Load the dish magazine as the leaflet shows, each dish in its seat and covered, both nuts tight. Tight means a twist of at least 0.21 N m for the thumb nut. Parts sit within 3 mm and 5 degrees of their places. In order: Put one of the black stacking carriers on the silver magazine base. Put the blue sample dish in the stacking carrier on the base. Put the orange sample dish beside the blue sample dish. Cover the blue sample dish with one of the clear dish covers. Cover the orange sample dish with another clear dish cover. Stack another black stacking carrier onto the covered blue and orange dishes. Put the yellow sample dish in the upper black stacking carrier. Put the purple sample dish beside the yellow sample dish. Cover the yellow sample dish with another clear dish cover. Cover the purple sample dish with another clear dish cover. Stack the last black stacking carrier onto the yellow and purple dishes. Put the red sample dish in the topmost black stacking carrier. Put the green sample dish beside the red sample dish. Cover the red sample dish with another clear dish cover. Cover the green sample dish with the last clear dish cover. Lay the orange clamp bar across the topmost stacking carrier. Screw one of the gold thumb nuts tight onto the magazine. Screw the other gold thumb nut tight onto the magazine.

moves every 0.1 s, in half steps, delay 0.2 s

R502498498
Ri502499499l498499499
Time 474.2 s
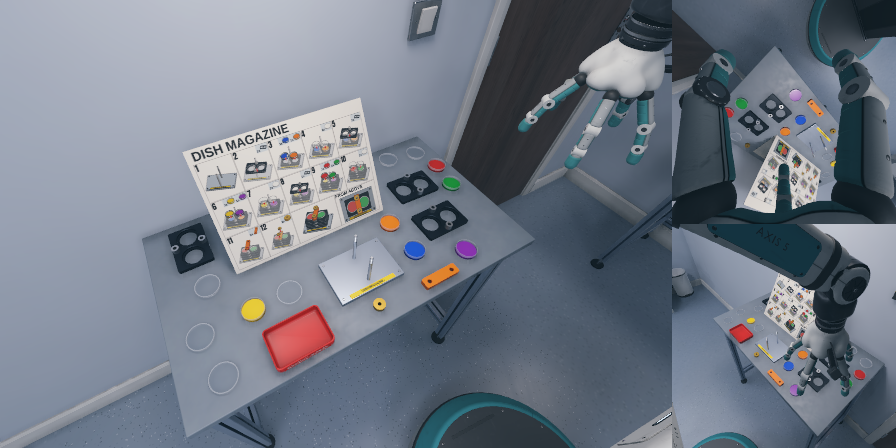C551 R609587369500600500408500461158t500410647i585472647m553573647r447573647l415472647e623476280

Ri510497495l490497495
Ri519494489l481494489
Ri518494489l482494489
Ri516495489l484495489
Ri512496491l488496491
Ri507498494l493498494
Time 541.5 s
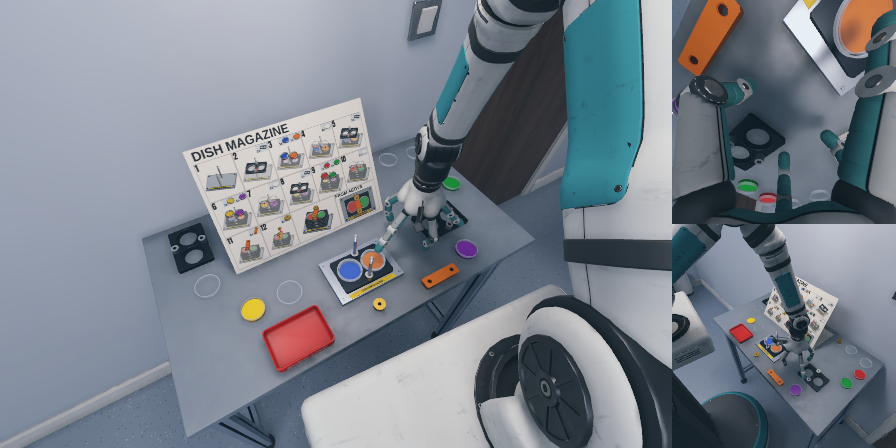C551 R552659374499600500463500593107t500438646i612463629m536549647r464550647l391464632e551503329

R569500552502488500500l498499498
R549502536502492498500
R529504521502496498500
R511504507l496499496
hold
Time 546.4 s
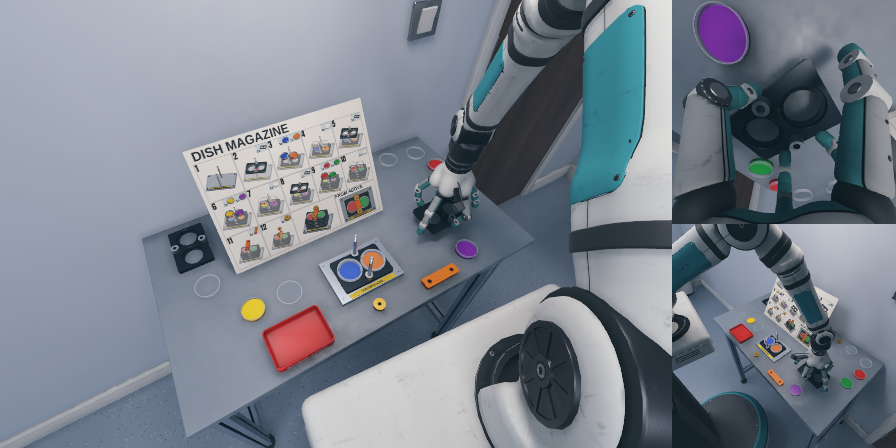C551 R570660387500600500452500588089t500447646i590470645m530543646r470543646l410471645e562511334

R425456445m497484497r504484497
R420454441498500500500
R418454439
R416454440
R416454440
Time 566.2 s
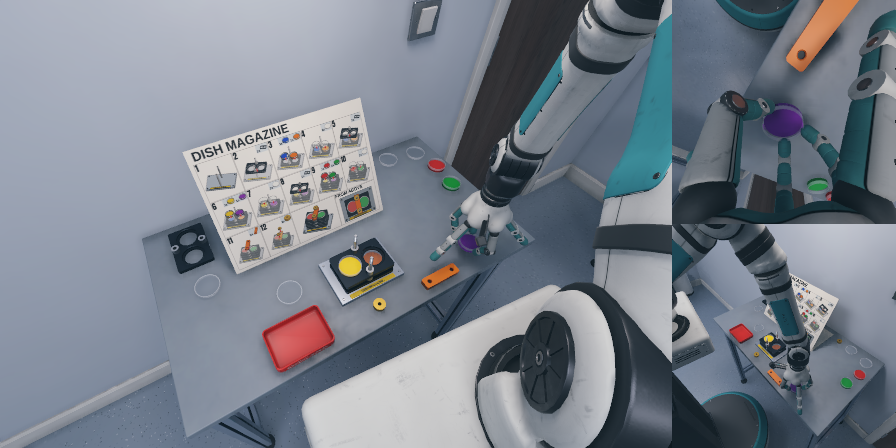C551 R583660363500600500482500598048t500469646i612464630m517526648r481527647l388463630e572503325

R486496500
R466492500
R440488503
R418486506
R402482506
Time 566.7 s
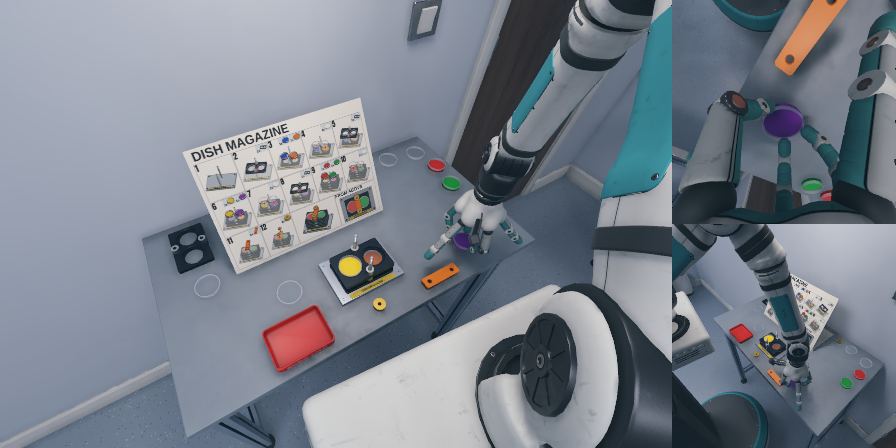C551 R578659363500600500482500598048t500469646i612464630m517526648r482527647l388463630e570502326

R393480499
R392480489
R393480481
R395482466
R400482460
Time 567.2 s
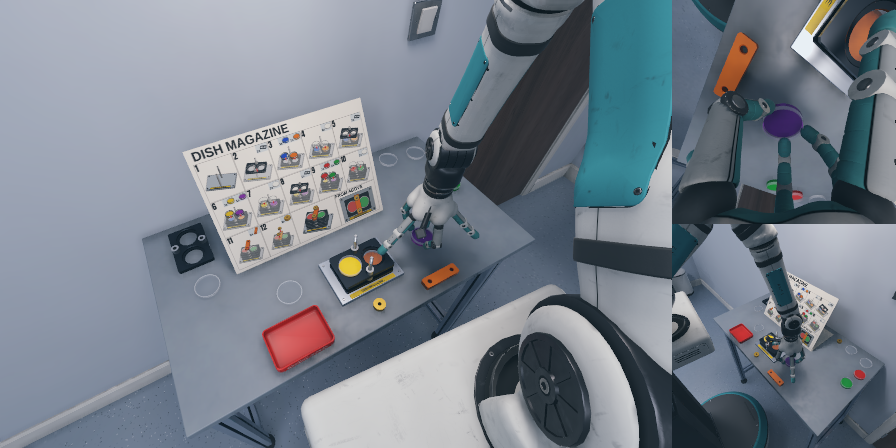C551 R550654363501600500482500598047t500469646i612464630m517527648r482526647l388463630e552498324

R410482456500502502500
R421486459
R446502472
R474514485
R493512495
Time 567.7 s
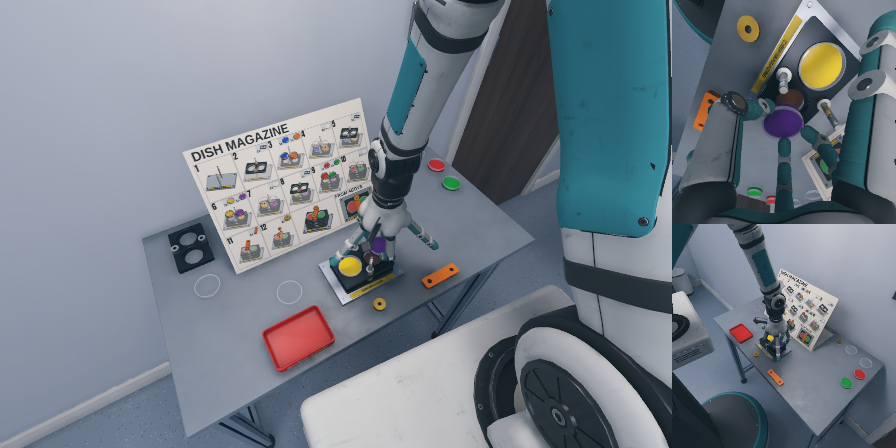C551 R525650353501600500482500598047t500469646i612464630m517527648r482526647l388463630e536493317

hold
hold
hold
hold
Rt500501501m501498499r501497499
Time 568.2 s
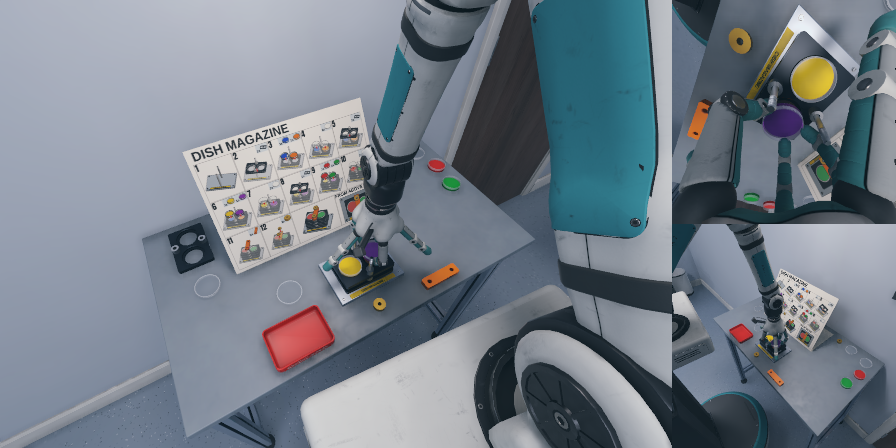C551 R523653352500600500483500598048t500469646i612464630m517526648r482527648l388463630e533494318

Rt500501500m503498499r501495498
R504498500t500503500m505498499r501493498
Rt500505499r502492498
Rt500508497m501499499r502492497
Rt500510496m497500500
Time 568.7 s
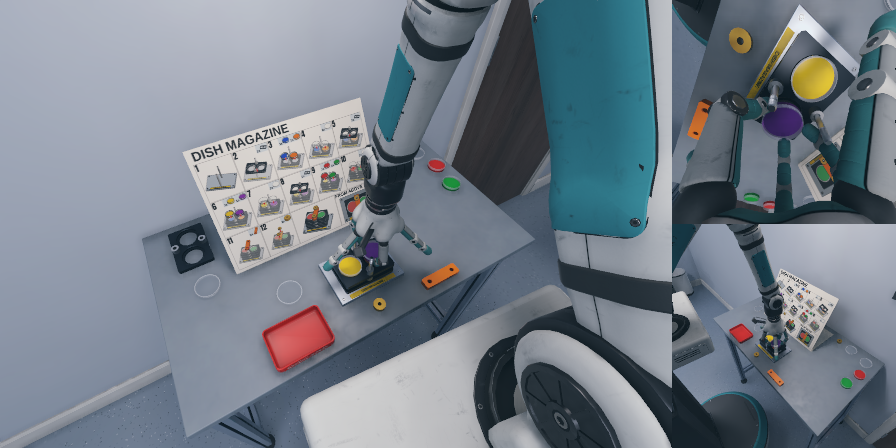C551 R523652352500600500482500598049t500467648i612464630m521525647r481526647l388463630e534494318

hold
R502504500
R500510500
R500514500
R502512500
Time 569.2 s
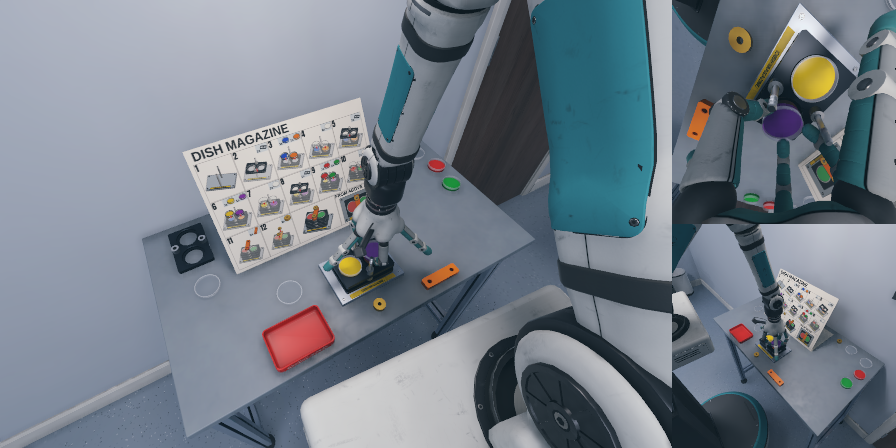C551 R523653352500600500482500598049t500470647i612464630m520525647r479527648l388463630e534495318

R502510500
R502508500
R502506500
hold
Rt500500499m497499499r505496499
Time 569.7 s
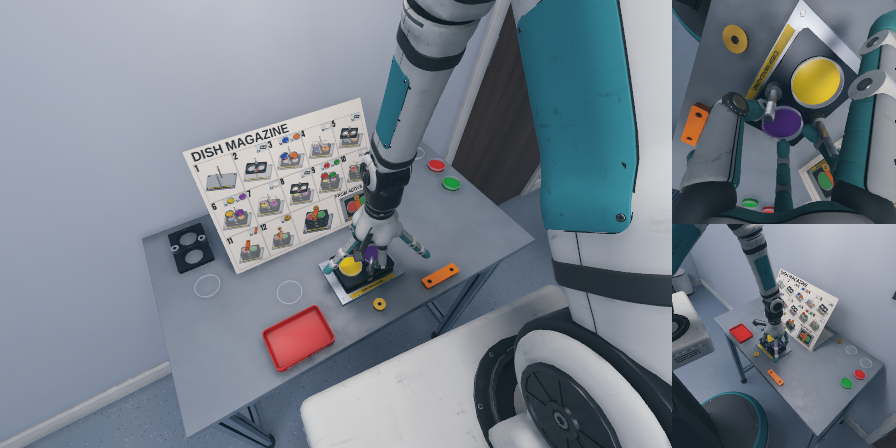C551 R523657352500600500482500598049t500469647i612464630m520525647r479527647l388463630e533497321

Rm495498498r507496498
Rm494497498
Rt500504499m494497498r507495497
Rt500490499m507509499r493507498
R502498498500498500500t500489498m508510499r492509498
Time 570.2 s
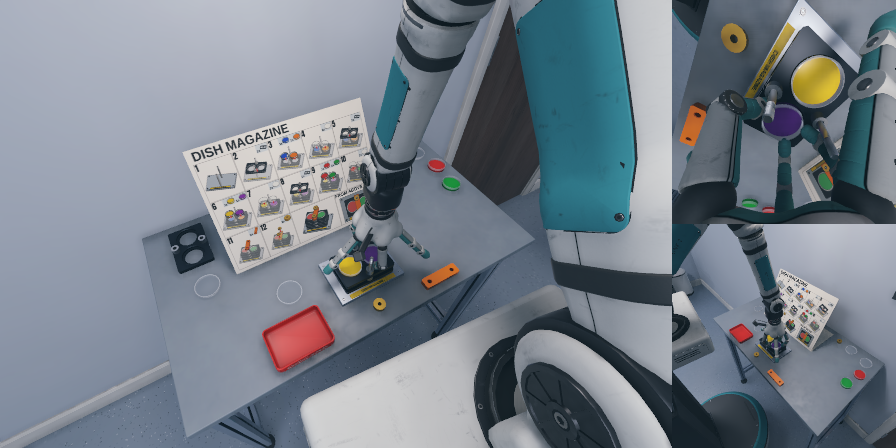C551 R523657352500600500482500598048t500467647i612464630m518525646r482527647l388463630e533498321

Rt500487497m510512498r490511497
Rt500496499m505506499r495506499
Rm502502500r499501500
Rt500502501m500499501r501499501
R502490498500498500500t500502501
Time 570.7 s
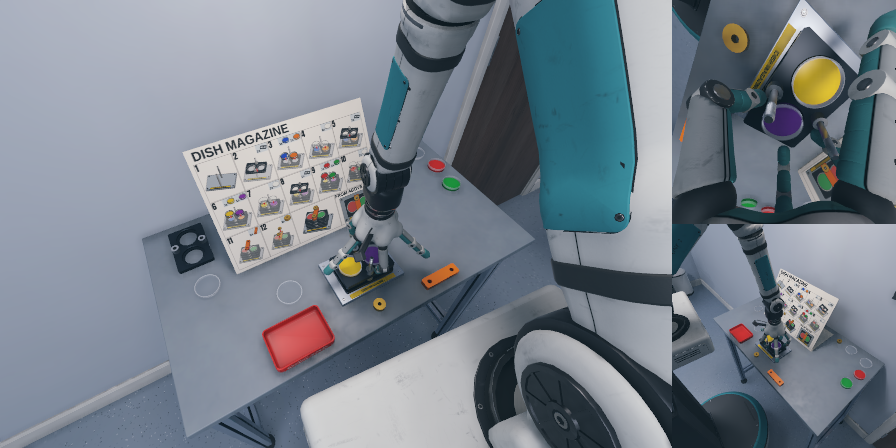C551 R523657352500600500482500598074t500455645i612464630m526536645r473536644l388463630e533497321

R502476498
R502454500m499499500
R502430498
R492414497
R471406493500498500500
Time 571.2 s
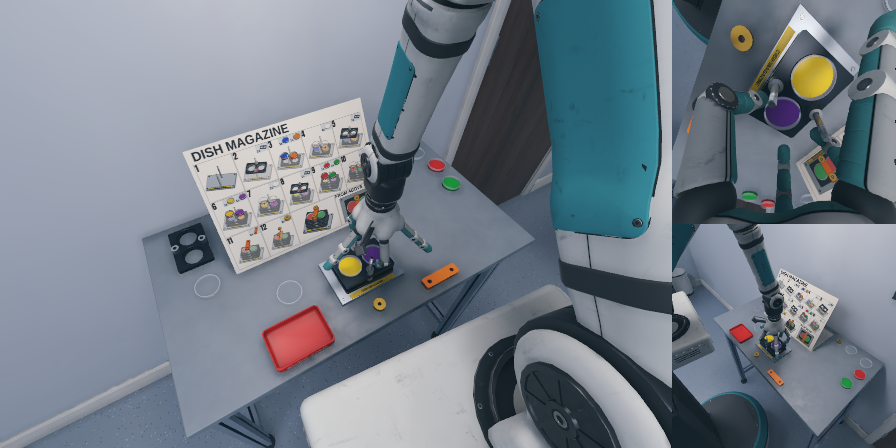C551 R523650352500600500481500598070t500457646i612464630m526535646r474535645l388463630e534494317

R440430489500494500500
R408474487500490500500
R387506485498488500500
R383514482498488500500
R383514482500488502500
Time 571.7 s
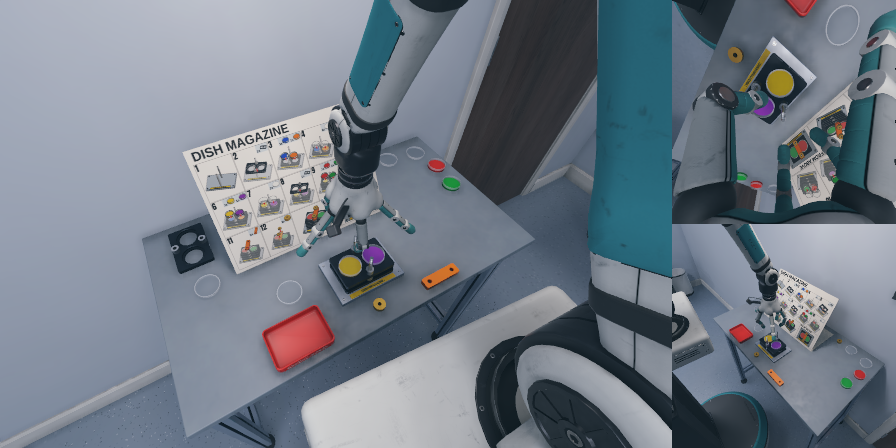C551 R507634350501600501475500597070t500457646i612464630m525535646r474535645l388463630e532483302

R383516480500488502500
R383516480500488502500
R383514482500488502500
R385514484498488502500
R385514484498488502500
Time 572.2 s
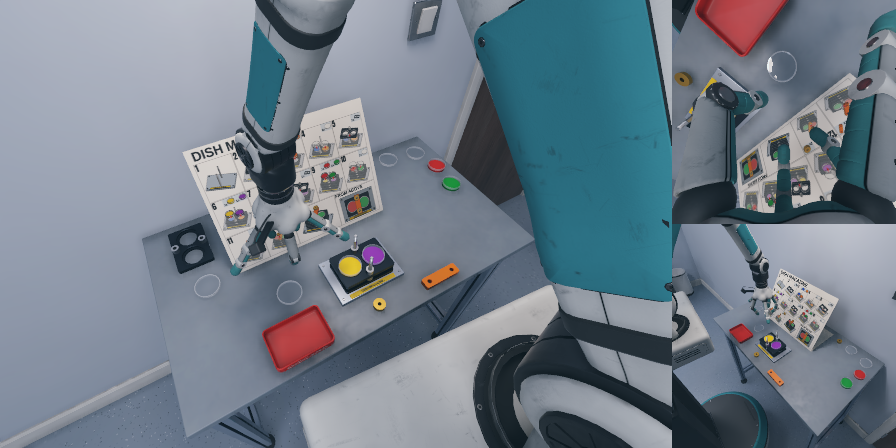C551 R473638345501600501464500593070t500457646i612464630m525535646r474535645l388463630e514490302

R383514482500488502500
R383514482500488502500
R389520483500488502500
R395532484500488502500
R422550487500492502500
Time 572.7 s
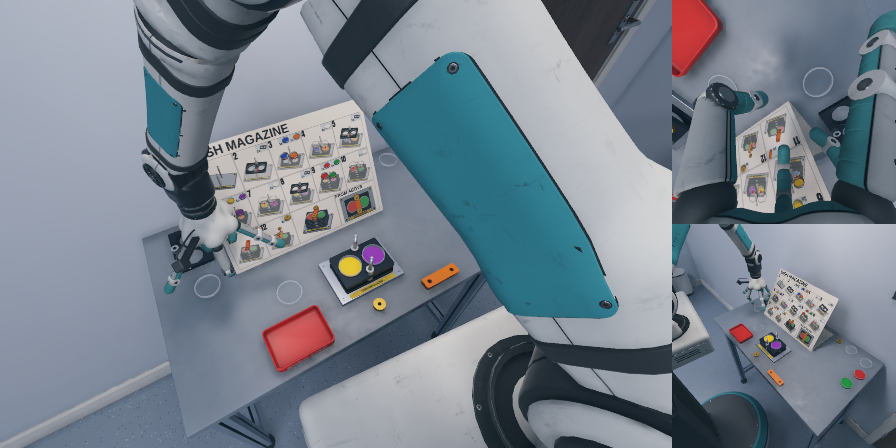C551 R440642340501600500454500589070t500457646i612464630m525535646r474535645l388463630e497502300

R463570492
R494572499
R504552502500500504500
R506528499
hold
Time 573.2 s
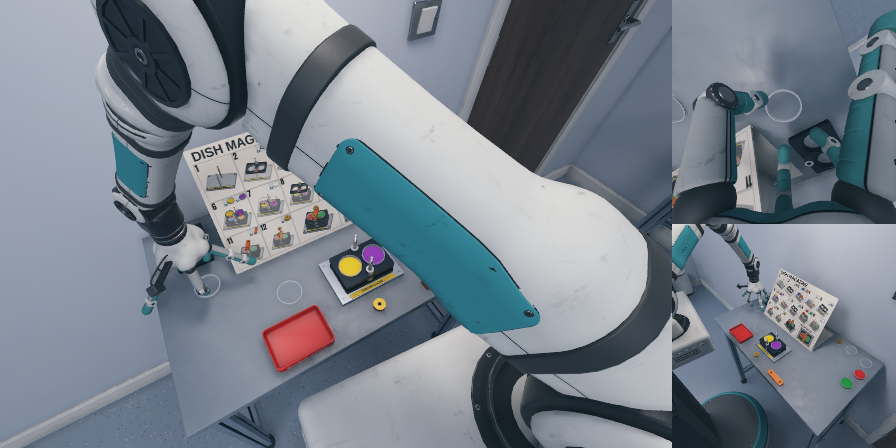C551 R426659338501600500450500587070t500457646i612464630m525535646r474535645l388463630e485519302

hold
R502498500
hold
R502500500t500503496i501500499m498497496r502497496
R502504500t500502499m499498499r502498499
R502506500t500506499i499500501m497496499r504495499l501501501
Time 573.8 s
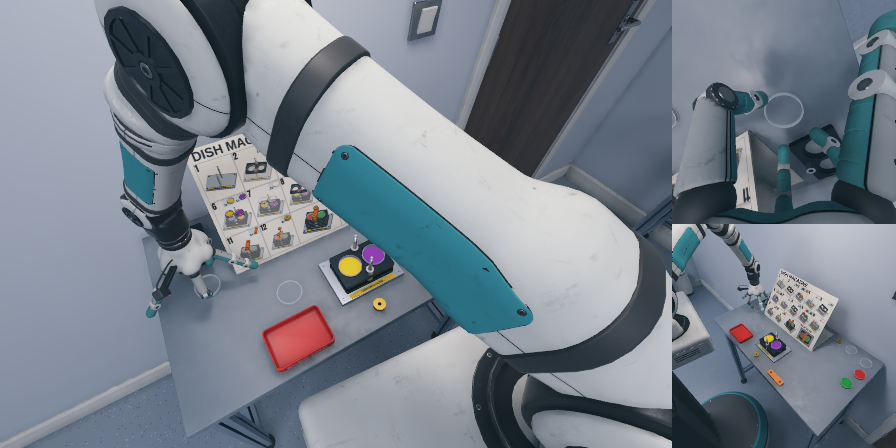C551 R427661338500600500450500587070t500457646i612464630m525535645r474535645l388463630e484521302

R502506500t500501498i502499498m499499498r501499499l499500499
R502504500t500502499i502499498m498498499r502498499l499500499
R504504498t500504498i499501501m497496498r503496498l501500501
R504510498t500498500i501500499m501502500r499502500l497499497
R502518500t500501499m500500499r500500499l498499498
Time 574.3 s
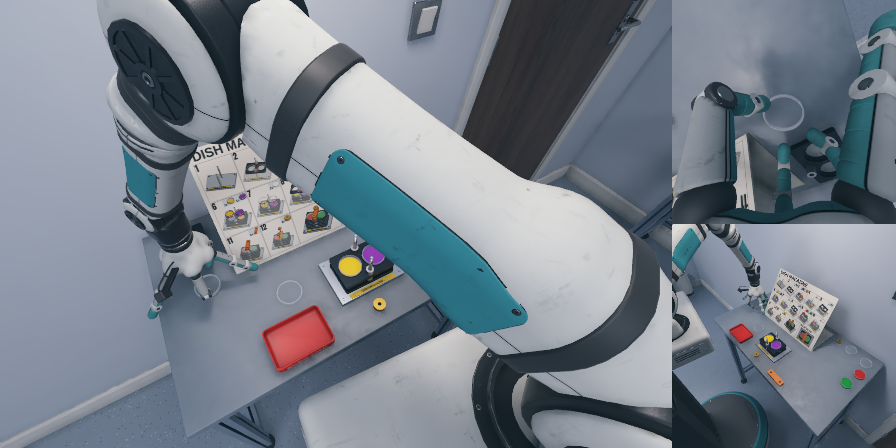C551 R426663338500600500450500587060t500462643i612463630m522531642r478531642l390464632e483523303

R502522500t500497499m502503499r498503499l497499497
R504522498t500501500m500500499r500500499
R502514498t500498500i503499497m501501500r499501500
R502506500500498500500t500499500l497499497
hold
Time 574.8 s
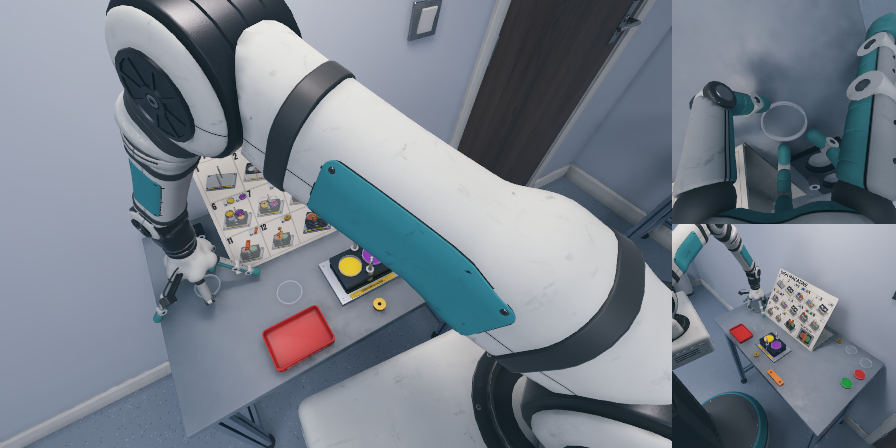C551 R427669338500600500450500587061t500462642i610464632m522531641r478531641l389464631e482526304

hold
hold
R502500498t500504495i502499498m498498496r502498496l499500499
R502504498t500507491m496495492r504495492
Rt500510492m495493492r505493492
Rt500506498m500500501r500500501
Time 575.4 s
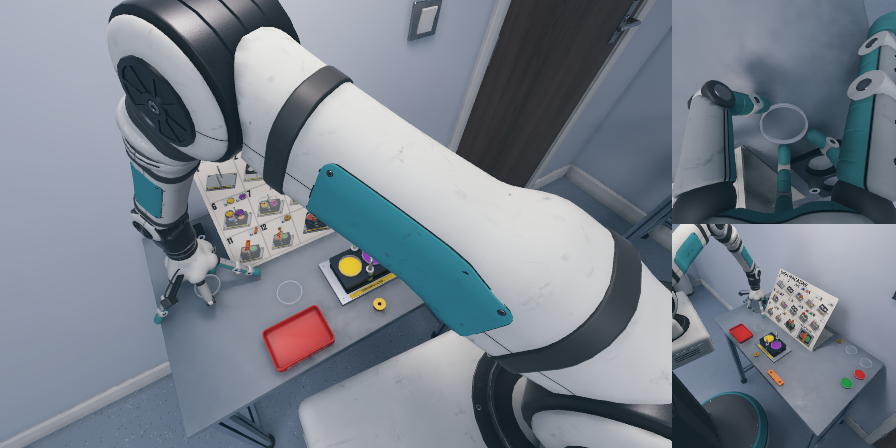C551 R426670338500600500449500586058t500463639i611464631m522530640r478530639l389464631e481527304

Rt500500504i499501501m500500503r500500503l500500499
Ri497501503r500500503l501500501
Rt500499501i496501504m498497498r502497498l502501502
Ri497501503l502500501
R504502500t500501498i497501502l502500501
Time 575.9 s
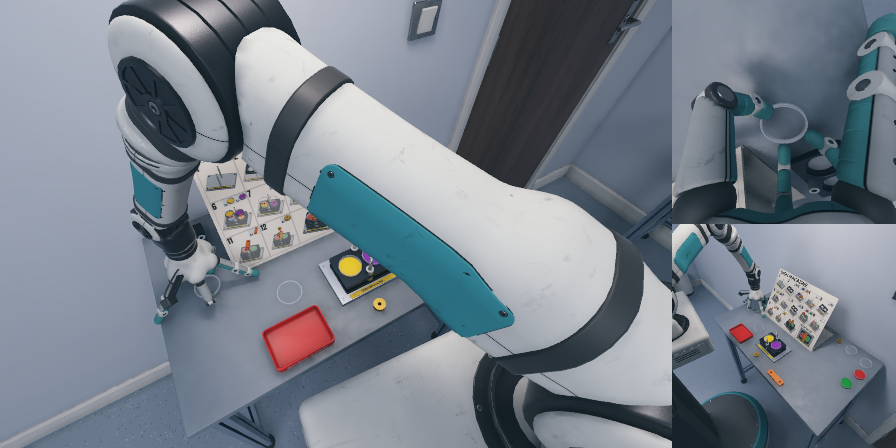C551 R426670338500600500449500586051t500468636i610464632m520528638r480528638l391465633e481528304

Rt500502498m499498498r501498498l501500501
R504500500t500503498l504502503
Rt500504498i501500499m498498498r502497498l505502504
Rt500505497i501500499m498497497r502497497l504501503
Rt500506497m497496497r503496497l505501503
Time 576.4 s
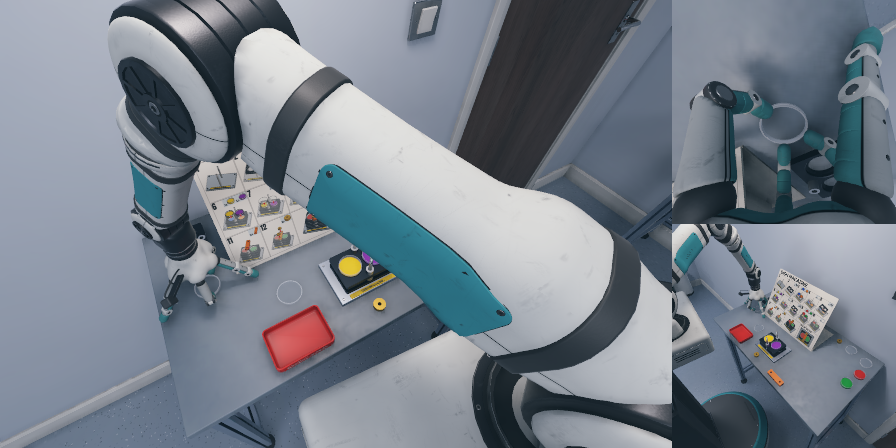C551 R426670338500600500449500586050t500467635i603467638m519527636r481527636l394465635e481528304

Rt500507496i501500499m497495497r503495497l504501503
R502496498i501499499r503494497l505502503
Rt500508496i501499499m496494497l505502503
R502496500
R502496500i502500499l504501502
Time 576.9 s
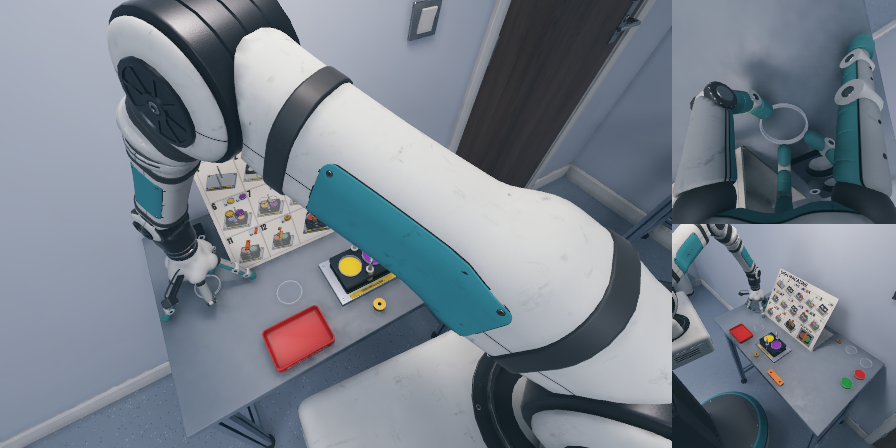C551 R427670338500600500449500586051t500467635i599468641m520527635r481527635l402468641e481528304

R502494500l504501502
R502484500l504501502
R502472500m497494497l504501502
R504466500
R504468498
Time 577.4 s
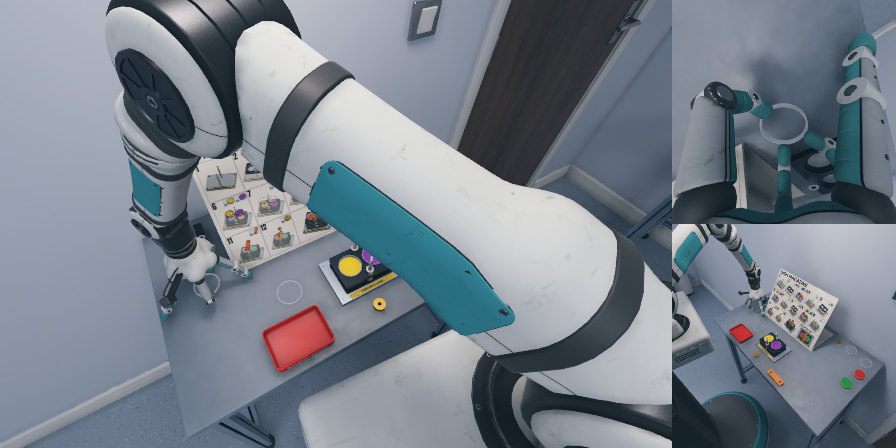C551 R426668338500600500449500586051t500467635i600468640m519527635r481527635l408470644e482526304

R502480498
R502492500
hold
hold
Rt500508495i502499498l497499498
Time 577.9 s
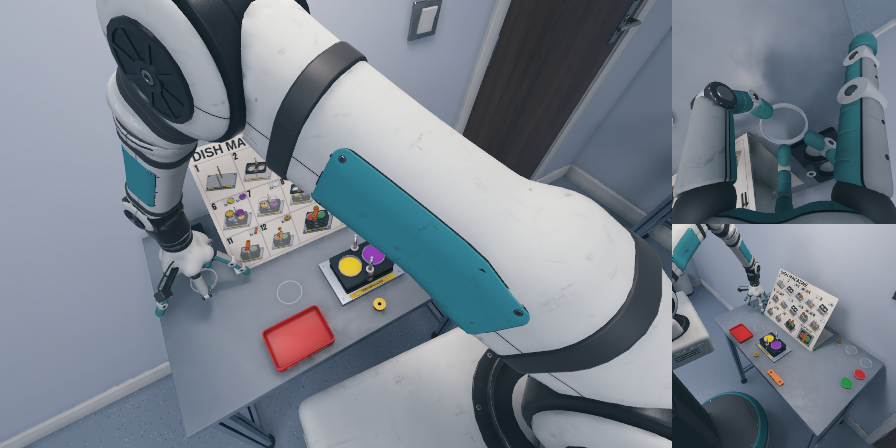C551 R427663338500600500449500586051t500467635i600468640m520527635r481527635l410470645e483522303

Rl495499497
Rl494498497
Ri503499498l493498496
Ri503499498l494498496
hold
Ri502499498l496499497
